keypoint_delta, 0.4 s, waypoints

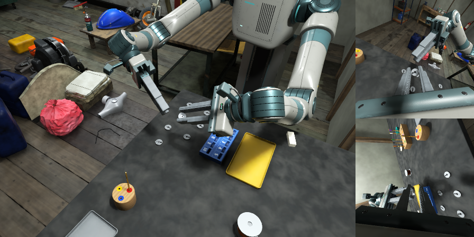R -33 483 550, 55 47 -69, -7 85 52, 26. L 26 488 526, -71 55 44, 17 -47 86, 24. Camera 636, 1 69 72, 100 -2 0

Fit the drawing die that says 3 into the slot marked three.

R510503496501500501501500501 L500497506502499501502496510
